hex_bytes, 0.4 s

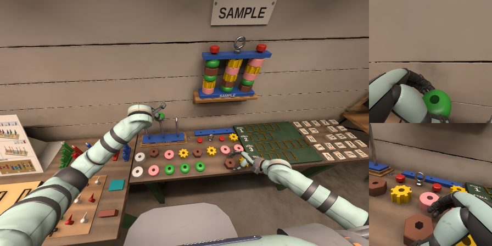R 250 599 278, -58 82 2, 3 0 100, 57, tips 13 5 105, 18 75 106, 4 74 105. L -127 428 437, 43 82 38, 65 0 -76, 45, tips 12 -10 105, 18 -66 105, 3 -67 105. Base. Head -6 46. Camera 633, 0 74 67, 100 0 0

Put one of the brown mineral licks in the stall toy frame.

7FC7F38C38008008004B08008008008008008008008008006A48009EB800800800A1E800800800800800800800800800800800800800800
